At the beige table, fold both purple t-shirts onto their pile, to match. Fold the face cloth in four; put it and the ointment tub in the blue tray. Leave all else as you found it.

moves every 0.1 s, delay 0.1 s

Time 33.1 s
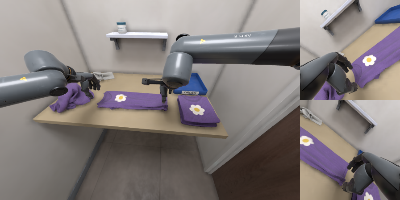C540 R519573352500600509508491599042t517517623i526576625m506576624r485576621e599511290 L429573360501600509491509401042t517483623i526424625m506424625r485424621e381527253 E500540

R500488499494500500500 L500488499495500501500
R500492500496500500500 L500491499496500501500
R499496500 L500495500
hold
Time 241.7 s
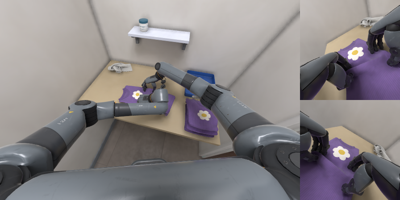C554 R501653386494599484403498525048t517514624i526578625m506579624r485576621e567581315 L493653356502598517597502475001t519455617i525439622m506436622r486433621e438590301 E496555

R501505500t500504500i499494500m500496501r500494500 Lt502481491i498520493m500510498r501506500
Rt500504500i499494500m500496501r500494500 L501504500t502480490i498521492m500511497r500505500
Rt500505500i499494500m500496501r501494500 Lt503479489m500511496r500504500
Ri499494500m500495500r501494500 Lt503478489i498522491m500512496r500504500
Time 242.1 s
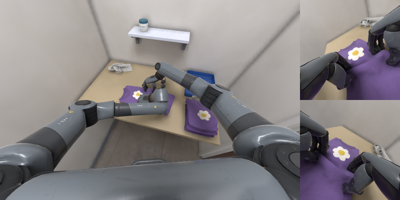C554 R501653386494599484403498525038t517518624i526570625m506574625r486568621e567581316 L493653356502598517597503475000t519455618i525439624m506438623r486441621e439590302 E496555

Rt499505500i499494500m500495500r501494500 Lm500512496
Rt499505500i499493500m500495500r501494500 Lt503477488i498523490
Rt500505500i499493500m500496501r501494500 L501504500i498524490m500513496r500502500
Rt500506500i499493500m500496501r501494500
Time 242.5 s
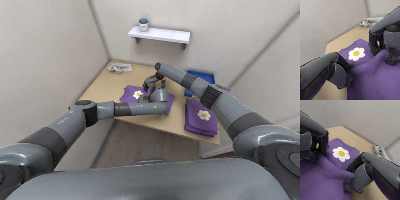C554 R501653386494599484403498525028t517522624i525564625m506569624r486562621e567581316 L493653356502598518597503475000t519455619i525439625m506439624r487445621e439590302 E496555

Rt500506499i499492499m500496500r501494500 L501504501t503476487m500513495
Rt500506500i499492499m500495500r501494499 Lt503475487i498525489m500513495r500501500
Rt500506500i499492499m500496500r501494499 Lt503475486r500501500
Ri499493499m500497501r501494500 L501503500t503474486m500514495r500501500
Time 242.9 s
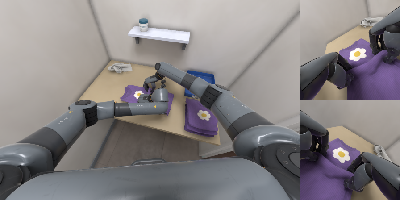C554 R501654386494599484403498525014t517527624i524554625m506562624r487553621e567581316 L493653356502598517597503475000t519456619i525440625m506440624r487446621e439590302 E496555

Rt500507500i499494499m500497501 Lr500501500
Rt500508499m500496500r500497500 L501504501
Rt500503499m500496500 Li498526489m500514494r500501500
Rt500503499i500498499m500495500
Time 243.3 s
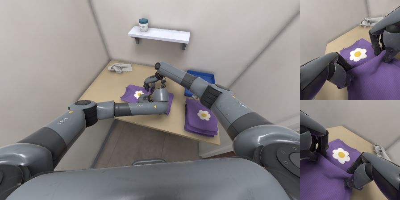C554 R501653386494599484403498525009t517529625i524550625m506558624r487548621e567581316 L493653356502598517597503475000t519456620i525440625m506440625r487447621e439590302 E496555

R501505500 Lt503473485i498526488
Rm500496500 L501504500m500514494r500501500
Rm500495500 Li498526488
hold
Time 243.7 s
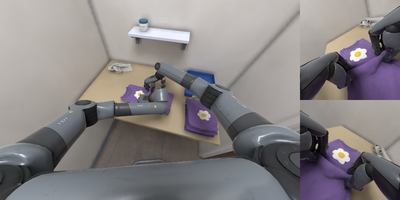C554 R501653386494599484403498525007t517527625i524548624m506554624r487548621e567581316 L493653356502598517597502475000t519456620i525440626m506440625r487448621e439590302 E496555

Rt501513497i500495498m500499499
Rt503529491i499487494m500495497
Rt505542482i498480490m500491495
Rt506545478i498477488m500490495
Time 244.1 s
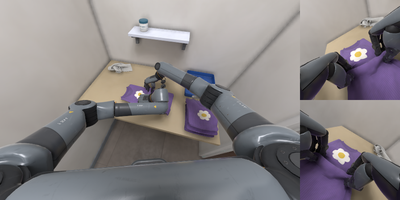C554 R501653386494599484403498525004t517529624i523547624m506552624r487548621e567581316 L493653356502598517597503475000t519456620i525440626m506440625r487449621e438590302 E496555

Rm500490495
Rt506544478
Rm500489494
hold
Rt506544478
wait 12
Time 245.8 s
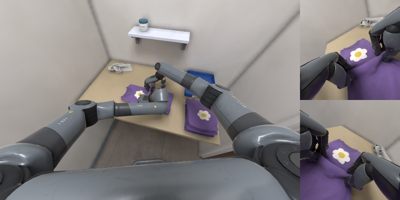C554 R501653386494599484403498525003t517532624i524549624m506552624r487548621e567581316 L493653356502598517597503475000t519456620i525440626m506441625r487449621e438590302 E496555

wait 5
R501501500 L500501500
R501498500 L501497500
R501493501 L500493501m500515494
R501487501 L500488500t503474487i498525489m500514494
R500482500m500488494 L500483499t502480491i498521491m500512495r500501500
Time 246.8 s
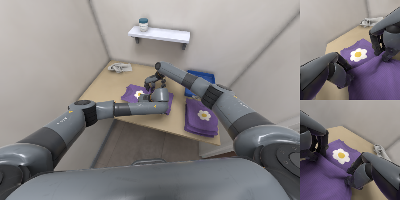C555 R501652385494598484403498525003t516532624i524549625m506552624r487548621e568581315 L493651355502599517597502475000t519456620i525440626m506441625r487449621e438589301 E496555

R500481499 L500481500t501486495i499517494m500510496
R501481500 L499482500t500490497i499515495m500509497
R500481501 L499483501500500499500t501485494i499517494m500510496r500501500
R500480501 L500481500t501487495i499515495m500509496e496491505
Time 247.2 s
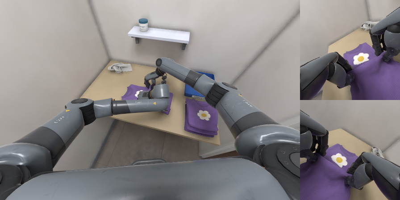C554 R501643385494599484403498525002t516532624i524549625m506552624r487548621e572578316 L493643355503598517597502475000t518459622i524442625m506442626r487450621e436587302 E496555

R499480500 L500481500r500501500e496486508
R500480499 L500480499e496481510
R500480499 L500481499r500501500e496478511
R500481500499500499500 L500481500e496477510
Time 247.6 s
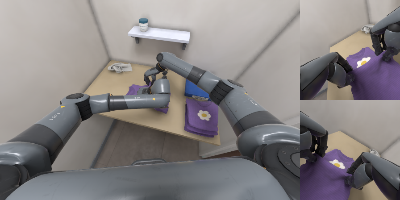C554 R501635385494598484403498525002t516532624i524549625m506552624r487548621e575575316 L493634355504598518597501475000t518459622i524443626m506443626r487451621e434580306 E496555

R500481500 L500481500499500500500e497477509
R500480500 L500480500e497477508
R500480500 L500480500e496478507
R500481500 L500480499e498478507
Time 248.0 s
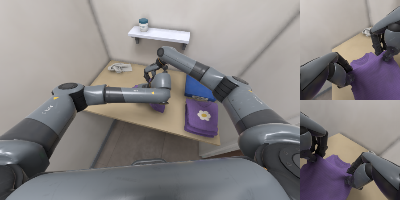C554 R501626386495598483403499525002t516532624i524549625m506552624r487548621e577571317 L494626355504598517597501475000t518459622i524443626m506443626r487451621e433570310 E496555

R500480499 L500481500e497481505
R500480500 L500481500e499480505
R500480500 L500480500500500499500e497480504
R500481500 L500480500e499480504
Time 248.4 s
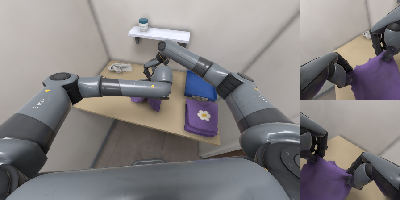C555 R501618386495598483403499525002t516532624i524549625m506552624r487548621e578568318 L493618355504598517597501475000t518459622i524443626m506443626r487451621e432562312 E496555

R500481499500500499500 L500480500e499482503
R500480499 L499480500499500500500e498483502
R500480500 L500481499e499481502
R500481500500501500500 L500481499500501500500e499476502
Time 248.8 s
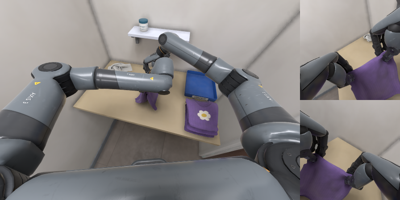C554 R501609385496598483403500525002t516532624i524549625m506552624r487548621e579564318 L493609355505598517597500475000t518459622i524443626m506443626r487451621e431554313 E496555

R501481499500503500500e505490501 L500481500500502500500e498474501
R503481499499503500500e504493500 L500480500500503500500e498473500
R503480499500503500500e506490499 L500480500500504500500e499472498
R504481498500504500500 L500481500499504500500e499472498
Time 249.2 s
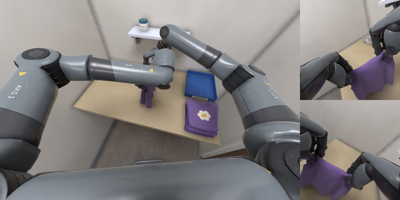C554 R502602385495598483404500528002t516532624i524549625m506552624r487548621e581562318 L493602355506598517596499472000t518459622i524443626m506443626r487451621e430545313 E496555

R504480498500504500500 L500481500499504500500e500472497
R505481498500503500500 L500481499500504500500e500473496
R505482498500503500500 L500481499500504500500e500474495
R505483498500503500500 L500482500500503500500e500477495
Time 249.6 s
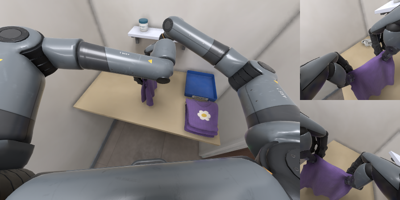C554 R503594385494598484406500533002t516532624i524549625m506552624r487548621e584558318 L493594355506598516594499466000t518459622i524443626m506443626r487451621e430533312 E496555

R504485498499503500500 L500485500500502500500e501483496
R504488499 L500489500500502500500e500486496
R503493500500502500500 L500492500500502500500e502489497
R501496500 Le501493498
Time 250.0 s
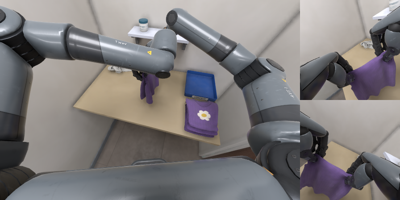C554 R505587384493598483407500537002t516532624i524549625m506553624r487548621e587555317 L494587355507598516593499462000t518459622i524443626m506443626r487451621e430524309 E496555

hold
hold
hold
hold
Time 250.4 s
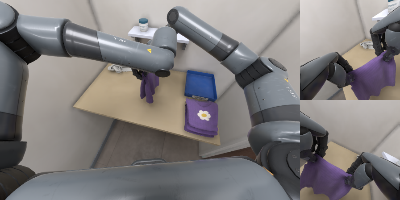C554 R506586384493598484408500538002t516532624i524549625m506553624r487548621e587555317 L494586355507598516592499462000t518459622i524443626m506443626r487451621e430523309 E496555

hold
hold
hold
hold
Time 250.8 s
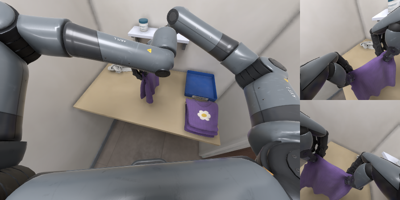C554 R506586384493598484408500538002t516532624i524549625m506553624r487548621e587555317 L494586355507598516592499462000t518459622i524443626m506443626r487451621e430523309 E496555

hold
hold
hold
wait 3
Re497510500
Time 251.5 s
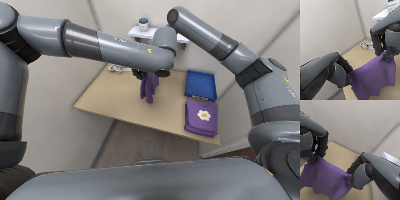C554 R506586384493598484408500538002t516532624i524549625m506553624r487548621e587555317 L494587355507598516592499462000t518459622i524443626m506443626r487451621e430523309 E496555

Re492523500
Re488528500
Re485528500
Re482527500
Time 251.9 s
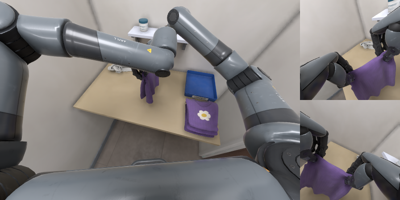C554 R506586384493598484408500538002t516532624i524549625m506553624r487548621e582565317 L494587355507598516592499462000t518459622i524443626m506443626r487451621e430523309 E496555

R500500500e480526499
Re482520499
hold
hold
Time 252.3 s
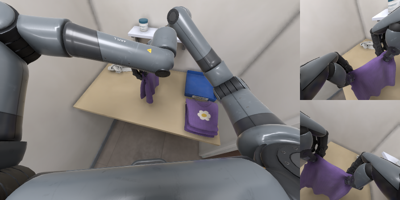C554 R506587384493598483408500538002t516532624i524549625m506553624r487548621e576574316 L494587355507598516592499462000t518459622i524443626m506443626r487451621e430523309 E496555

hold
hold
hold
hold
hold
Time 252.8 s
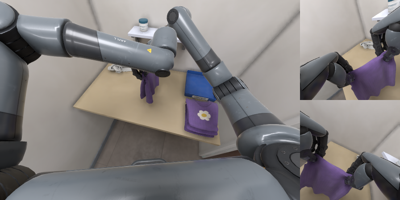C554 R506587384493598483408500538002t516532624i524549625m506553624r487548621e576574316 L494586355507598516592499462000t518459622i524443626m506443626r487451621e430523309 E496555

B497500494
B490500482
R502499499 L501499499 B481501466
L503498496 B473501451
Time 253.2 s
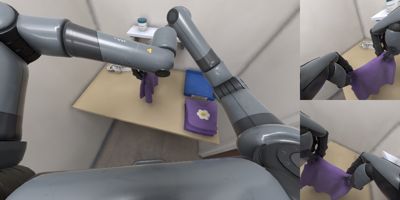C555 R506587384494598483408501538002t516532624i524550625m506553624r487548621e578573313 L494587355508599515592499462000t518459622i524443626m506443626r487451621e432523308 E496555

L505497495 B467502439
R503497496 B463502432
B460503428
B460503429
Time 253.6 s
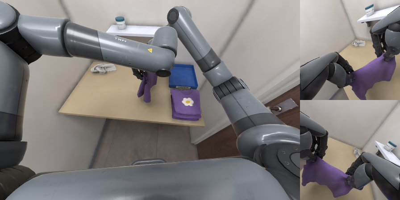C555 R506586384493598483408500538002t515532624i524549625m506553624r487548621e579573312 L494586355507598516592499462000t518459622i524443626m506443626r487451621e432523309 E496555

B461503431
B464502438
B469502447
R498501501 B476501459
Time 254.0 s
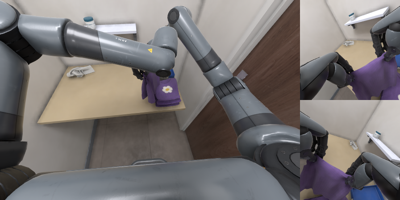C554 R506586384493598484408500538002t515532624i524549625m506553624r487548621e576574317 L494586355507598516592500462000t518459622i524443626m506443626r487451621e430523310 E496555

B484501473
R497502503 L497501503 B492500488
R496501502 L496501503
L497501502
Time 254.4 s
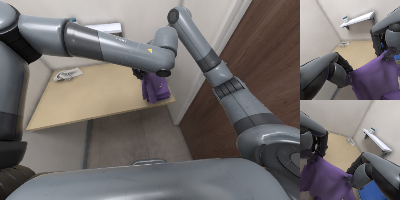C554 R506586384493598484408500538002t515532624i524549625m506553624r487548621e576574317 L494586356507598516592500462000t518459622i524443626m506443626r487451621e429523310 E496555

hold
hold
hold
B500500500
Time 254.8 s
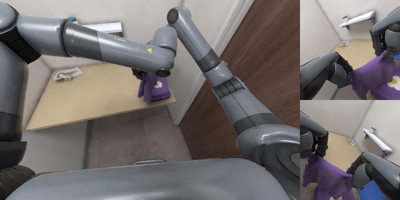C554 R506586384493598483408500538002t515532624i524549625m506553624r487548621e576573316 L494586355507598516592499462000t518459622i524443626m506443626r487451621e430523309 E496555

hold
hold
hold
hold
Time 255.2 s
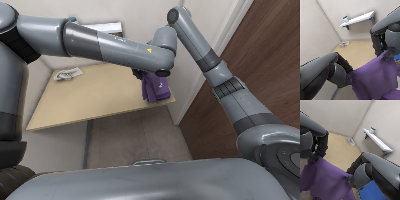C555 R506587384493598483408500538002t515532624i524549625m506553624r487548621e576574316 L494586355507598516592499462000t518459622i524443626m506443626r487451621e430523309 E496555

hold
hold
hold
hold
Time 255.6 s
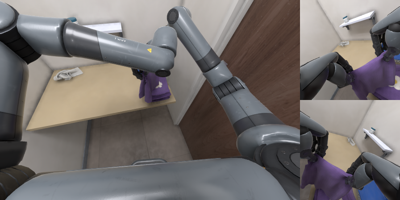C554 R506586384493598484408500538002t515532624i524549625m506553624r487548621e576574316 L494586355507598516592499462000t518459622i524443626m506443626r487451621e430523309 E496555

hold
R501500502500501500500 L500500503500501500500
R502500504501503501500 L499500506501503501500
R504500507501505502500 L499500510501505502500
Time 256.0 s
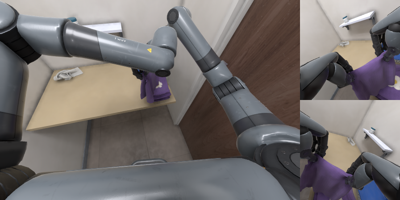C554 R506587385493598484408500539002t515532624i524549625m506553624r487548621e576573316 L494586356507598516592499461000t518459622i524443626m506443626r487451621e430523309 E496555

R505500510501507502500 L499500513501507502500
R506500513501508502500 L499500517502508502500
R507500514502509502500 L498501519502509503500
R507500514502509503500 L497501519502509503500t501483493i499515494m500508496
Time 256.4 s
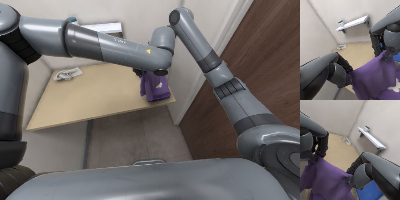C554 R508587390488598486413496549002t514532624i524549625m506553625r487548621e577574316 L493587363506598517587504451000t518459622i524443626m506443626r487451621e430524309 E496555

R507501514502509503500 L498500519502509503500t501479491i499517492m500510495
R507501514502510502500 L498500520502510503500t502476489i498520492m500511495
R507500514502510502500 L499501520502510502500t501480491i499517493m500509495
R507500514503510503500 L498501520503509502500t502476489i498519492m500510495e498499499
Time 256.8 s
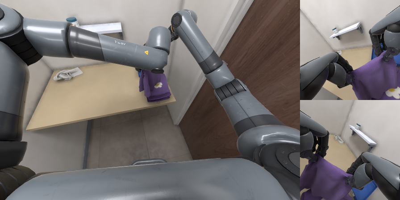C555 R510587395484598490420492559002t514533624i524549625m506553625r487548621e578575315 L492587370503598518580508441000t518459622i524443626m506444625r487451621e429524309 E496555

R507500514503509503500 L498500520503509502500t503472486i498522490m500512494
R506500513502509502500 L499499521503510502500t503469483i498524488m500513493
R506500513502510502500 L498500521502510502500t504466480i498526487m500514493r500501500
R506501513503510502500 L498501521503510502500
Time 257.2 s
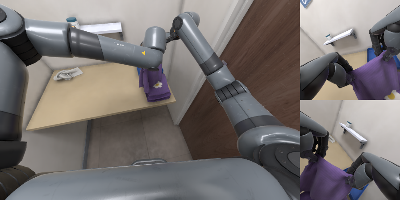C554 R513587402479598497431487571002t514533624i524549625m506553625r487548621e579577314 L491587381503598522569514429000t519459622i524443626m506444625r487451621e428525309 E496555

R506500513503510502500 L498501521503509502500
R505500513503510502500 L499501521503509502500i498527487
R505501513503509502500 L500500521503510501500t504466481e499501500
R505501512503509502500 L500500521503510501500m500514493
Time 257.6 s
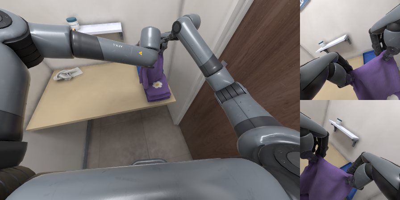C554 R516587408476597504441482579002t514533624i524549625m506554625r487549621e579578313 L491587389503597524560518422000t519459622i524443626m506444625r487452621e428526310 E496555

R505500512503510502500 L499499522503509501500
R505500512503510502500 L500501521503510501500t504465480
R505501512503509501500 L500500521504510501500
R504501512503509501500 L500501521504509501500
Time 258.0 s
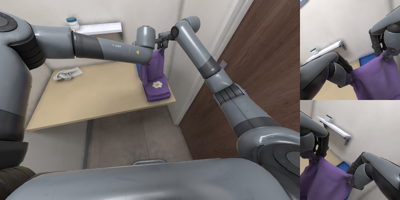C554 R518587414474596512455477586002t513533623i524549625m506554625r487549622e579579313 L491588400505596528545523414000t519458622i524442626m506445626r487452621e428529310 E496555

R503500512503510501500 L500501522503509501500m500515492e503504502
R503500512503510501500 L500500522503510501500e503503502
R504500511503509501500 L501499521503510501500i498528486
R504500510503508501500 L500500519503508500500
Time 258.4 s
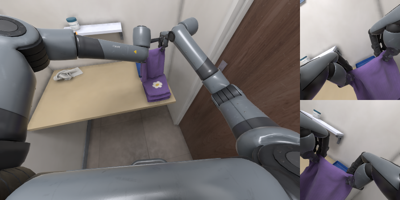C555 R520588420475595519467473591002t513533623i524549625m506554625r487549622e577580313 L490588409507595531532527409000t519458622i524442626m506445626r487452621e429531311 E496555

R503501509503507501500 L500501516503507500500
R502501507502506501500 L501500512502506500500
R501500505502504500500 L501500508502504500500t503469483i498526488m500513493
R501499502501502500500 L500500504t502475487i498523490m500511494
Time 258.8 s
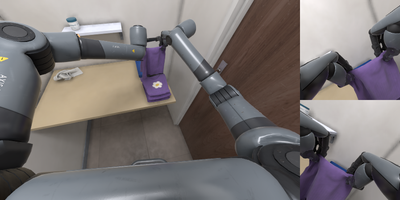C555 R521588423476594525477470592002t513533623i524549625m506554625r487549622e575581313 L491588416509594533523530408000t519458622i524442626m506445626r487452621e430533312 E496555

Lt500481492i498518493m500509496
Lt500485494i499516494m500508496
hold
hold
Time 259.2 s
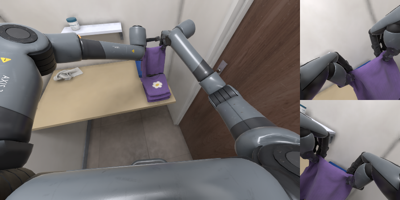C554 R521588424476594526478469592002t513533623i524549625m506554625r487549622e575581313 L491588417510594534522531408000t519459623i524443626m506445626r487452621e430533312 E496555

hold
hold
hold
hold
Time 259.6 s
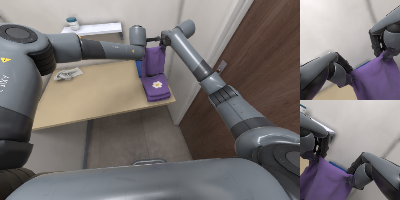C554 R521588424476594526478469592002t513533623i524549625m506554625r487549622e575581313 L491588417510594534522531408000t519459623i524443626m506445626r487452621e430533312 E496555

hold
hold
hold
hold
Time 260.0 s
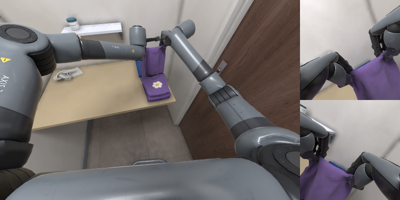C554 R521588424476594526478469592002t513533623i524549625m506554625r487549622e575581313 L491588417510594534523531408000t519459623i524443626m506445626r487452621e430533312 E496555

hold
hold
hold
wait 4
R499500503501500500500 L499500503501501500500
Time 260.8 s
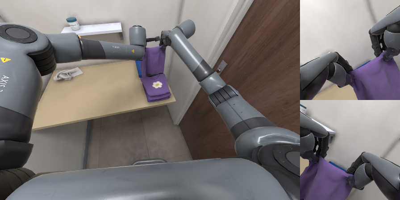C554 R521588424476594526478469592002t513533623i524549625m506554625r487549622e575581313 L491588417510594534523531408000t519459623i524443626m506445626r487452621e430533312 E496555

R498501506502500501500 L498500507502501501500
R497502509504500501500 L497502510504500501500
R497503511506500501500 L497503511505500501500
R497504510507500501500 L497504510506500501500
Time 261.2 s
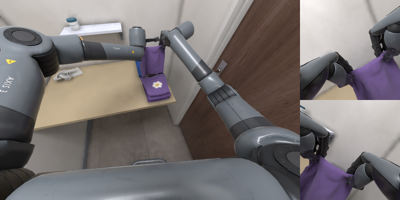C555 R520589428475592531478464591002t513533623i524549625m506554625r487549622e573581313 L489589421509592538521536409000t519459623i524443626m506445626r487452621e431536313 E496555

R498506508507500502500 L498506507507500502500
R499508503506500502500 L500508502507500501500e501506501
R501509498505501501500 L501509498505500501500e499505500
R502510493504501501500 L502510493504500501500e497506500
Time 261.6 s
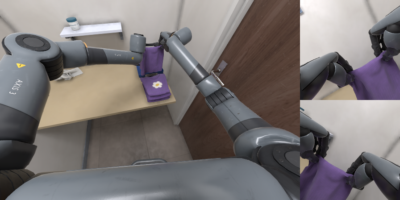C555 R520592430473588538479456587002t513533623i524549625m506554625r487549622e573585311 L489592422507588546521544413000t519459623i524443626m506445626r487452621e431539313 E496555

R502510490503500501500 L502511490503500500500
R502510489 L502510489
R502509489 L502508489
R503508488 L502508489
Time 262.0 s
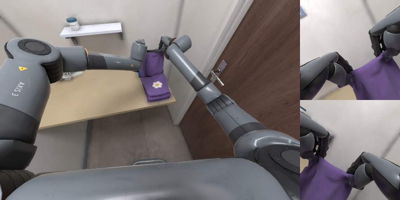C554 R520597426473587541480453586002t513534623i524549625m506554625r487549622e575590307 L490596418507587549521547414000t519459623i524443626m506445626r487452621e429541313 E496555

R503507488 L502507488
R503507488 L503506487
R503507487 L503506487
R503506487 L503507488
